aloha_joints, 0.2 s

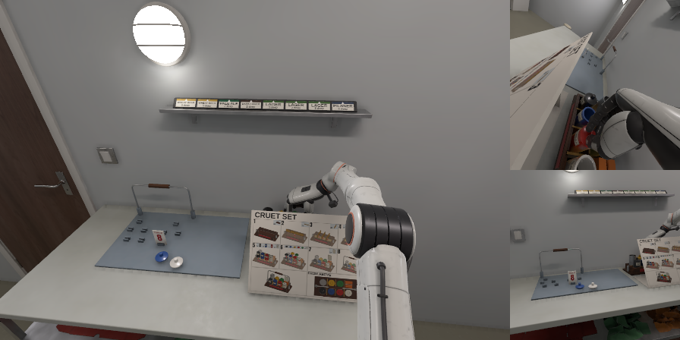R joints 8 49 61 18 81 -121, 770 39 122, 4 1 -100, 27 96 2, 3, tips 21 53 176, 33 77 177, 9 78 177, -15 61 79, -31 59 72. Torso joints 572. Base. Camera 31 164 785, 87 7 -49, 8 -100 0
[0.143, 0.856, 1.065, 0.314, 1.413, -2.121, 0.02, 0.021, 0.053, 0.176, 0.033, 0.077, 0.177, 0.009, 0.078, 0.177, -0.015, 0.061, 0.079, -0.031, 0.059, 0.072, 0.572, 0.000, 0.000, 0.000]

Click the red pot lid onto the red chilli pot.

[0.150, 0.841, 1.093, 0.340, 1.396, -2.143, 0.00, 0.022, 0.067, 0.172, 0.033, 0.072, 0.176, 0.009, 0.072, 0.175, -0.015, 0.061, 0.079, -0.031, 0.059, 0.073, 0.571, 0.000, 0.000, 0.000]
